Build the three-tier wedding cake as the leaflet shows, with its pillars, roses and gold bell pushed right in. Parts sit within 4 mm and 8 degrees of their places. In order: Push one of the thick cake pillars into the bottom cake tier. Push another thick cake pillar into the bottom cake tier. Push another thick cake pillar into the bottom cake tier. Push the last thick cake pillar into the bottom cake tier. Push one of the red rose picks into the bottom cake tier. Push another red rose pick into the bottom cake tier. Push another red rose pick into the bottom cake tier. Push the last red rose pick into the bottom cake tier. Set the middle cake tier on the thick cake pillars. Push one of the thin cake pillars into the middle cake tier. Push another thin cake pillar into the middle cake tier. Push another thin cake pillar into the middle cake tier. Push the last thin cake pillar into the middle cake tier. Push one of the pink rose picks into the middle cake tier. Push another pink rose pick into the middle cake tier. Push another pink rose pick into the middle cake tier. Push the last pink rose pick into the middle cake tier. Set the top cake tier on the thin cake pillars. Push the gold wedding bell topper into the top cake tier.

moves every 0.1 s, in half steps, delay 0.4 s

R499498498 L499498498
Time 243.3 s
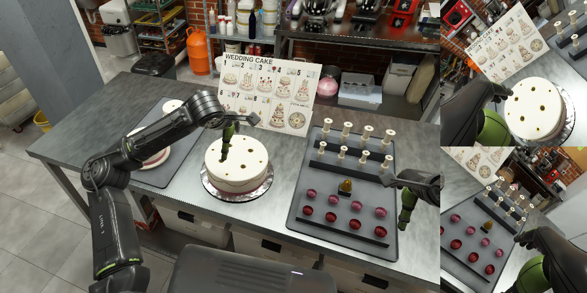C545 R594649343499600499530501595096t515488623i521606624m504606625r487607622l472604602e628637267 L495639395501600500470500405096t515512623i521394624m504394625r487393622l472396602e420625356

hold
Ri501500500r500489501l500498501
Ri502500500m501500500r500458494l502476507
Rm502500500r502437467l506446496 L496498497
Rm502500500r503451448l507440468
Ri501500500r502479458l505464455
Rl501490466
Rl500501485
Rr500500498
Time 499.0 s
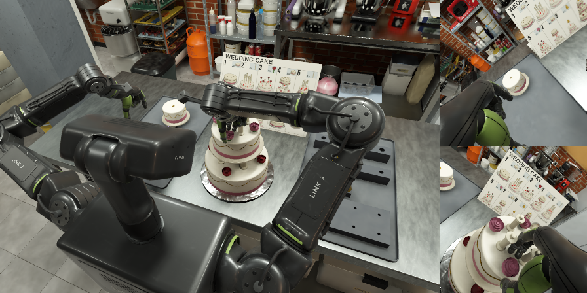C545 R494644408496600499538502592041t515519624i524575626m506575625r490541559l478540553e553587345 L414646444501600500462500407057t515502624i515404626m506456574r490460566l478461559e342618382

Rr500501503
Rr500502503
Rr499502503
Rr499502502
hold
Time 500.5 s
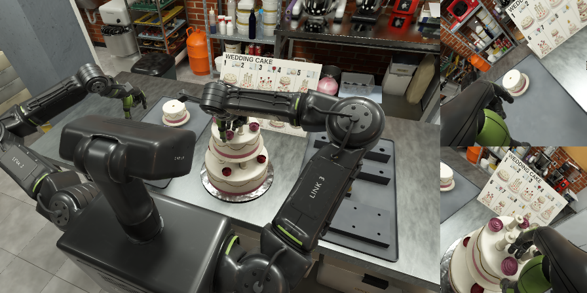C545 R494642408496600500538502592041t515519624i524575625m506575625r490541567l478539559e553587345 L415646445501600499463500407045t515494624i515412626m506456574r490460566l478461559e343617383

R487486590511512508500e457506540 L538530548501488484500r500500501
R486508595511514510500e458518547 L538530548501488484500r500500501l500500501
R487520595514516511500 L539530546500488482500
R488526592514516511500 L538528544500488482500
R487530590515516513500 L538526544501488484500e537496531
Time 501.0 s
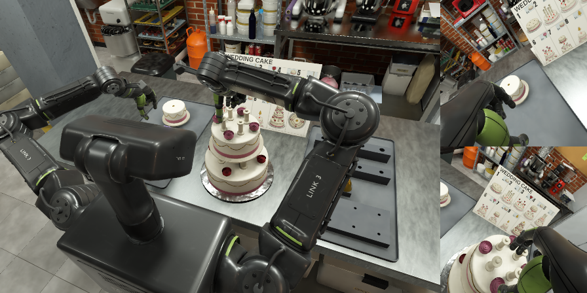C545 R493627417492600502542501591059t515510624i523584625m506584625r490540566l478539559e548583346 L424653456511599500470503405031t515485624i516422625m506456574r490460565l479461559e348614389

R486534591515514513500 L539526546501488484500e540496532
R487542588516514510500 L539528546502488486500e540502532
R488548581515514508500e454560548 L536526543501490488500e539506530
R490556571512512507500e463582548 L530524535501492488500e535508528
R493560554511510508500e475584541 L525518526
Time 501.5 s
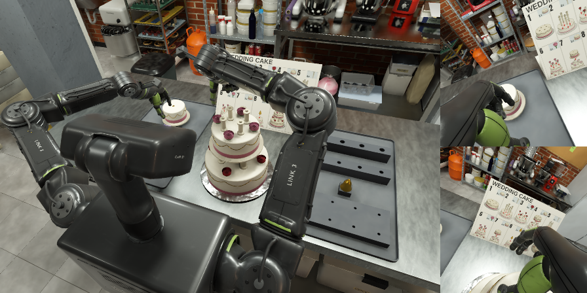C545 R488632443484598514555497584059t515510624i523584625m506584625r490540566l478539559e536591359 L435662470526597501481506402039t515490624i515416626m506456575r490460566l478461560e357613397

R496550529507508506500e487564524 L519510517500498496500
R499532507 L513504509501498497500
R499514498503502501500
hold
R500498496
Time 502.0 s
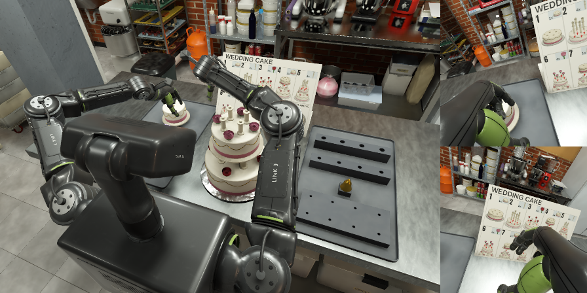C545 R485644464479594525564493577059t515510624i523584625m506584625r490540566l478539559e526607371 L443669481536593503489508401039t515490624i515416626m506456575r490460566l478461560e367614405

hold
Ri500501501
Rt500496501i499505502m499491498
Rt500489501i496512501m499474485
Rt501483500i494517499m499466467
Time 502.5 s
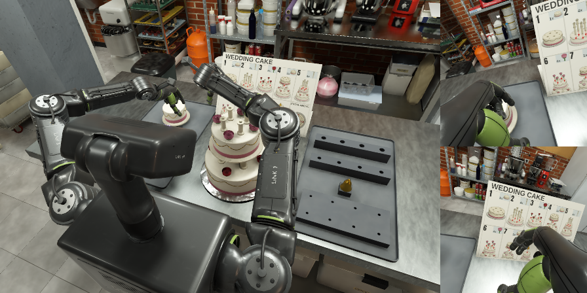C545 R485650467478593528566493575059t515510624i523584625m506584625r490540566l478539559e526612372 L445670483537593504490508401039t515490624i515416626m506456575r490460566l478461560e368614406

Rt501483498i494515497m501473456
Rm501487471
Ri498503499
Rm500499494
hold
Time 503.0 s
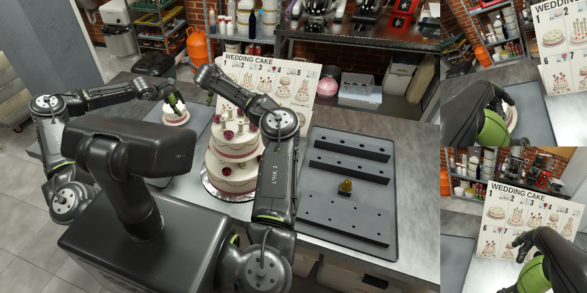C545 R485650467478593528566493575063t515498625i520597626m505556607r490540566l478539559e526612372 L445670483537593504490508401039t515490624i515416626m506456575r490460566l478461560e368614406

B500501500
B499505498
B498511494
B497518490
B496524487
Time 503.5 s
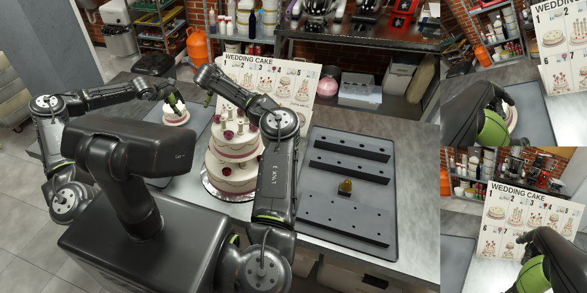C545 R485650467478593529566493575072t515488623i516606624m506543575r490540566l478539559e526612372 L445670483537593504490508401039t515490624i515416626m506456575r490460566l478461560e368614406

B494530484
B493536481
B493541479
B493545477
B492550474
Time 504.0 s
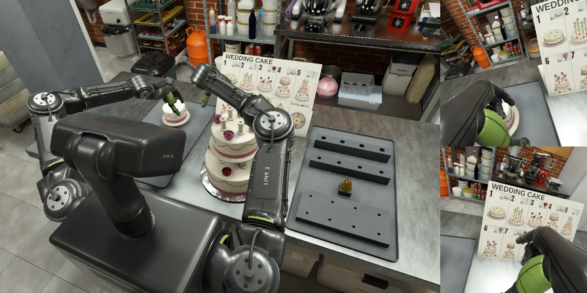C545 R482650467479593529568493573071t516488623i516606624m506543574r490540566l478539559e520612372 L443670485537593503487508401039t515490624i515416626m506456575r490460566l478461560e364614410

B492553472
B491556470
B491558470
B490560469
B490560469
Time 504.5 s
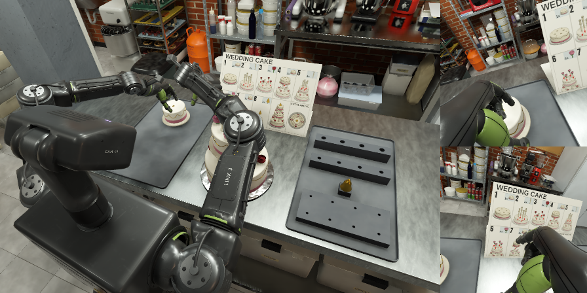C545 R472650470481593531574493567071t516488623i516606624m506543574r490540566l478539559e502612372 L435670491537593500479508403039t515490624i515416626m506456575r490460566l478461560e350614422

B491559469
B491557470
B491556470
B491554471
B492551473
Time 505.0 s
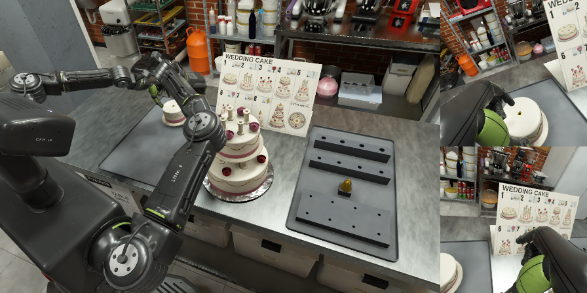C545 R460650475485593533581493558071t516488623i516606624m506543574r490540566l478539559e479612374 L425670500537593495468508406039t515490624i515416626m506456575r490460566l478461560e333614442

B493547476
B493542478
B493537481
B494531483
B496526486
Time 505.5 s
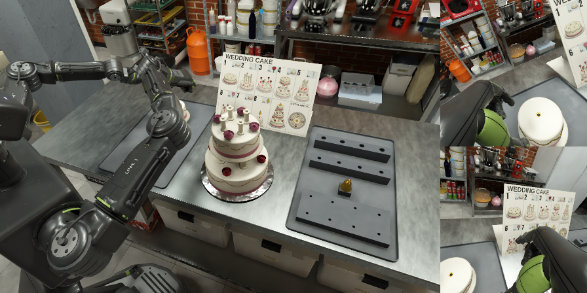C545 R449650482489593534587493549071t516488623i516606624m506543574r490540566l478539559e457612378 L417670510536593491458508410039t515490624i515416626m506456575r490460566l478461560e319614462

B497520490
B498513493
B499506496
hold
hold
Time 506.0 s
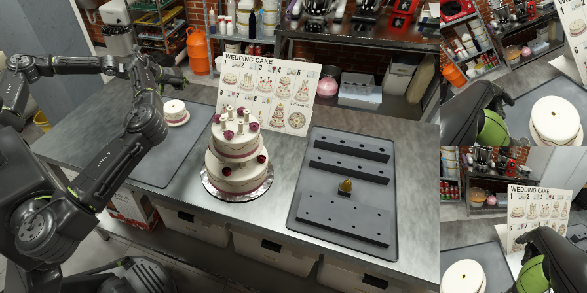C545 R442650486491593535590493543071t516488623i516606624m506543574r490540566l478539559e443612383 L413670516535593489452508413039t515490624i515416626m506456575r490460566l478461560e312614476

hold
hold
hold
L497498499
hold
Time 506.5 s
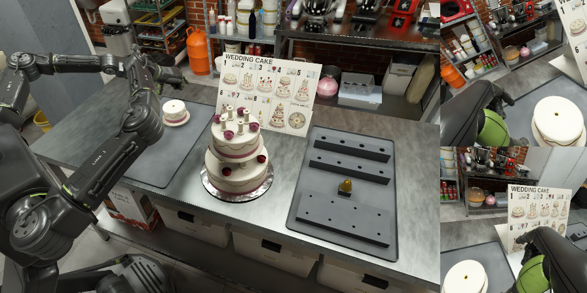C545 R442650487491593535591493541071t516488623i516606624m506543574r490540566l478539559e440612383 L412670518535593488450508414039t515490624i515416626m506456575r490460566l478461560e311614479

hold
hold
R500500496t500501500i500499500 L500498496
R498516496t499512501i499489501e501520506 L496506497
R497536495t499516501i499488501e507534506 L495516498500498500500
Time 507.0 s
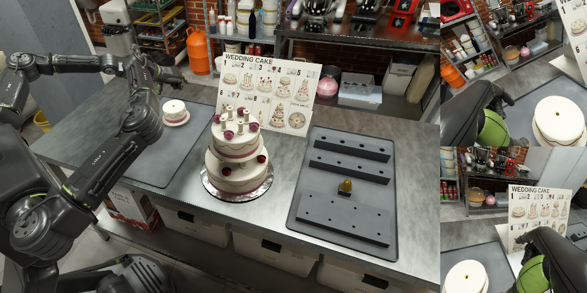C545 R441650487492593535591493541071t516488623i516606624m506543574r490540566l478539559e440612384 L412670518535593488450508413039t515490624i515416626m506456575r490460566l478461560e310614479

R498562492500502500500t500515501i500485501e512544501 L493530499500496500500
R500580491i500492500e512558503 L495540498500496500500e503524505
R500590491502502499500t500505500i500493500m500500499r500500499e512570503 L492550497499496503500e503536507
R500592491t500504500i500496500m501500500r500500499e508568503 L492556497e503532505
R498592492501502502500t500505500i500496500e503572501 L493556499500498500500e505516502
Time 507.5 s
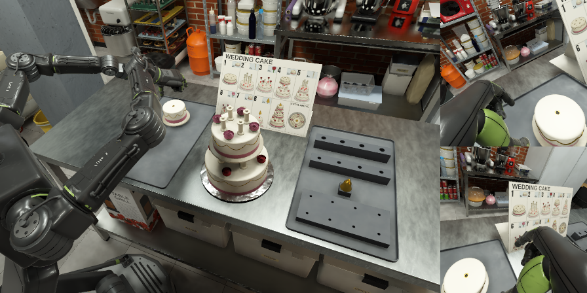C545 R441654487491593535591493541056t515499624i515595625m506543574r490540566l478539559e441615384 L411672518535593489451508413039t515490624i515416626m506456575r490460566l478461560e310615479

R498592492t500502500i500499500m500500501r500500501e497570504 L495552498e509526505
R498586492500502500500t500503500i500495500m499500500r501500500 L498542496e509528505
R500576496t500499500i500501500r500500501e490554502 L498534496e509520505
R498556496t500499500i500501500e487552502 L500524496e509514500
R500536496 L500514496e507506501
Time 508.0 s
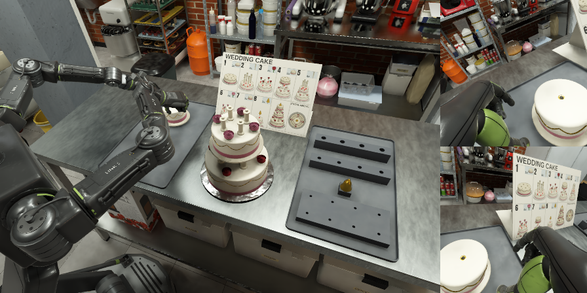C545 R441676486492593536591492540040t515508625i515585625m506543574r490540566l478539559e444632384 L410685519534593489453507412039t515490624i515416626m506456575r490460566l478461560e311621480

R500516496 L501504497
hold
Rr500500499 L500498496
hold
hold
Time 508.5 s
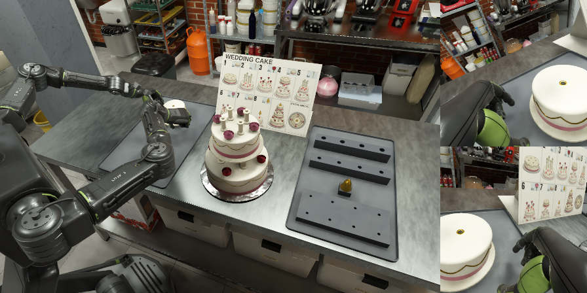C545 R441697485492593535592493539038t515510625i515583625m506543574r490540567l478539559e443645384 L409695519535593489454507412039t515490624i515416626m506456575r490460566l478461560e312626481

hold
R501496497
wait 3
R497500508501496497500 L507502497503504496500
R497506517499492494500 L517506494504508494500
R496512524498488492500 L523510493503512492500
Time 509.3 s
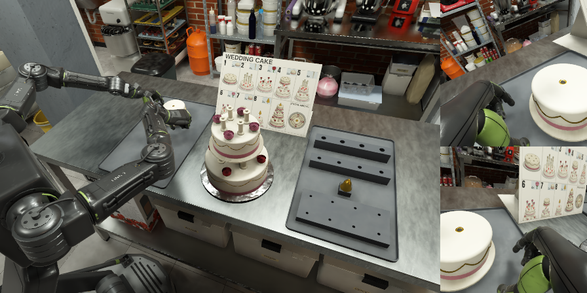C545 R441698485492593535592493539039t515510625i515584625m506543574r490540566l478539559e443646384 L409696519535593489454507412039t515490624i515416626m506456575r490460566l478461560e312626481

R494512525498486492500 L523510493505514491500
R495512518499488494500 L517512494504510494500
R498512510500492496500 L512512492502506495500
R498512505501496497500 L510512493502504495500
R497510504501498497500 L506512495501504497500
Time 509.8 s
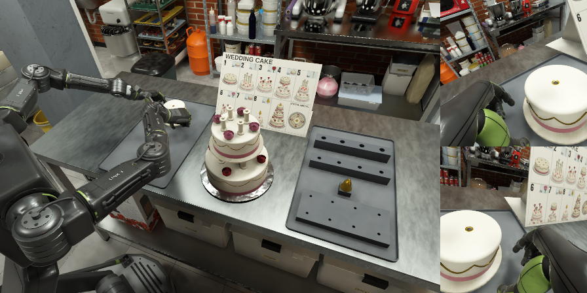C545 R440699489494594534589490544039t515510625i515584625m506543574r490540566l478539559e439646386 L413697518538592489449511415039t515490624i515416626m506456575r490460566l478461560e314628481

R500506500 L503506496
hold
Rt500501500
hold
L501500497500502500500
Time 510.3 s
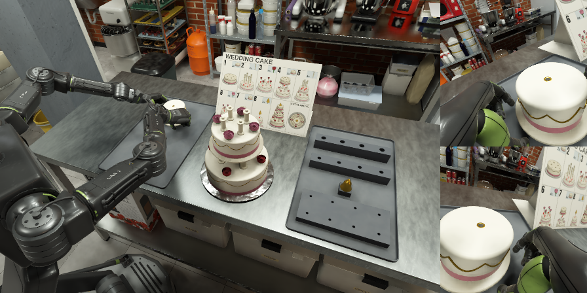C545 R440703493495594533585486550039t515509624i515584625m506543574r490540566l478539559e435648389 L417701518541590488444515419039t515490624i515416626m506456575r490460566l478461560e316631481

R499500498499500498500 L503496496500510500500
R500496500498502496500 L505490497499516503500e515484499
R500496500500504496500 L505488497499520503500e513494500
R500496500501504497500t500502500 L507492497498520501500e509510500
R499498498502504499500 L506494495498520501500
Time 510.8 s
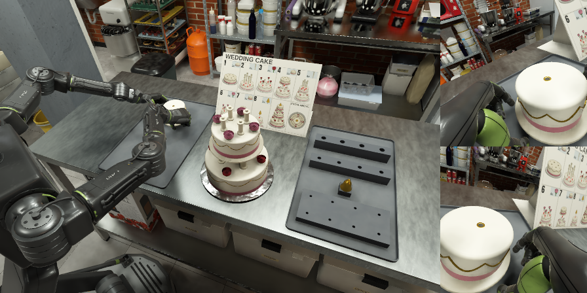C545 R440703493495594533585487550039t515509624i515584625m506543574r490540566l478539559e435648389 L416701517541590487443514419039t515490624i515416626m506456575r490460566l478461560e317631481

R499498498504506500500t500501500 L506498493495516504500
R498498501508508503500 L502502495493508508500
R501500502517508507500t501500500 L502504495493502508500
R502500499528504511500e523532478 L501506493i500501500
R505500496535500512500 L501506493497500504500
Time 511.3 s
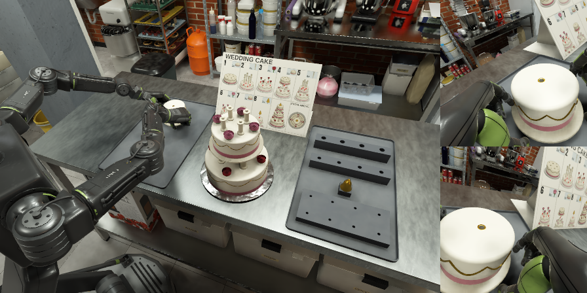C545 R440703493498594533586486548038t514510624i515584625m506543574r490540566l478539559e433648390 L418700517536591479430512430039t515490624i515416626m506456575r490460566l478461560e319631482

R503500496536498511500t505501500 Li500502500
R504500498534498515500 L499508494496502500500i500503500
R502500499534496519500t506503500 L497508495491502495500
R503498501535494517500t506503501 L497508495485500492500i501504500
R503496501533494513500t506504501 L497508495479500488500
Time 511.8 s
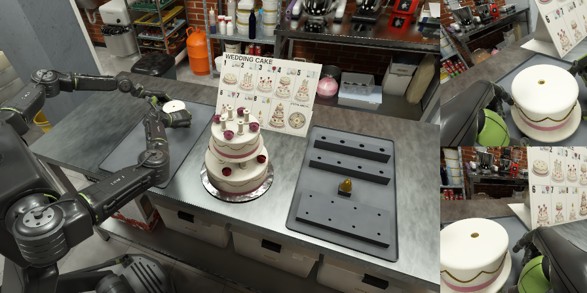C545 R440702494492585552590483541040t512508624i515584625m506543574r490540566l478539559e438653385 L418700517533591474428506431040t515490624i515414625m506456575r490460566l478461560e320634482

R504496500525496515500t505503501 L497508495481500487500i501505500
R504494500513498518500 L497508493486500489500
R506490499508498521500 L497506493489500492500
R504490498507498523500t502501500 L498506492489500492500i501506500
R504492498504498527500 L503506492490494487500
